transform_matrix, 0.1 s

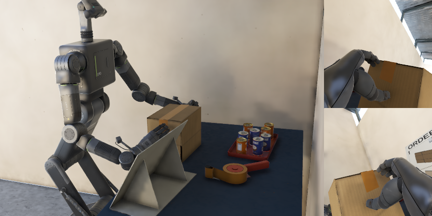R 433 -128 931, 9 100 1, 71 -7 70, 75, tips 15 1 124, 21 92 125, 4 92 125, -12 93 122, -28 94 108. L 463 216 931, 4 -99 -12, -71 5 -70, 75, tips 15 -2 124, 24 -92 125, 6 -92 125, -10 -40 66, -22 -39 60. Base. Camera 1112 -1718 1592, -36 88 -30, 93 37 -4
right matrix: -0.694 0.714 0.094 0.433 0.061 -0.072 0.996 -0.128 0.717 0.697 0.006 0.931; gripper: 0.075; thumb: 0.015 0.001 0.124; index: 0.021 0.092 0.125; middle: 0.004 0.092 0.125; ring: -0.012 0.093 0.122; little: -0.028 0.094 0.108
left matrix: -0.700 -0.713 0.045 0.463 -0.114 0.050 -0.992 0.216 0.705 -0.700 -0.116 0.931; gripper: 0.075; thumb: 0.015 -0.002 0.124; index: 0.024 -0.092 0.125; middle: 0.006 -0.092 0.125; ring: -0.010 -0.040 0.066; little: -0.022 -0.039 0.060
base: 0.000 0.000 0.000

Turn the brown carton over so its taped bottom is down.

right matrix: -0.694 0.714 0.095 0.435 0.061 -0.072 0.996 -0.129 0.718 0.696 0.006 0.930; index: 0.021 0.091 0.126; middle: 0.004 0.091 0.125
left matrix: -0.699 -0.713 0.045 0.465 -0.114 0.050 -0.992 0.215 0.706 -0.699 -0.116 0.930
